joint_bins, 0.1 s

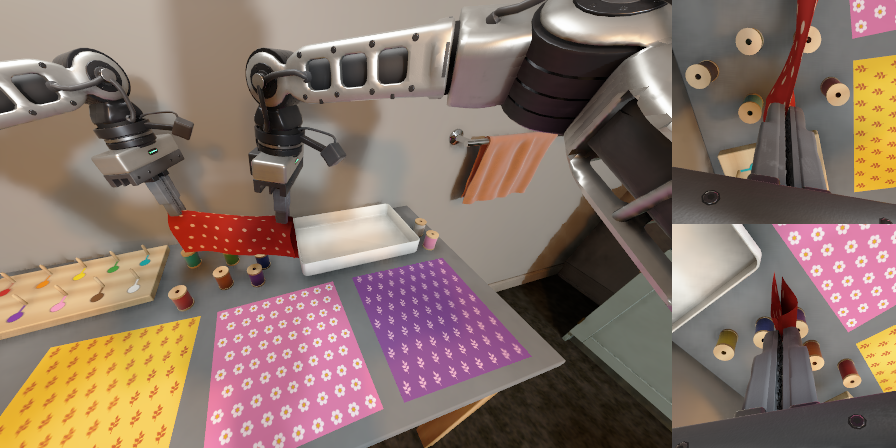R joints 117 6 -109 74 -58 77 -14, 472 39 193, 3 12 -99, -97 23 0, 2. L joints 109 41 -100 73 -70 94 -71, 524 242 192, -3 -12 -99, -97 24 0, 2. Torso joints 336. Base. Camera 127 -11 423, 79 -11 -60, -14 -99 0

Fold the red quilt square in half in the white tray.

128 128 128 128 128 128 128 2 128 128 128 128 128 128 128 2 128 129 128 130
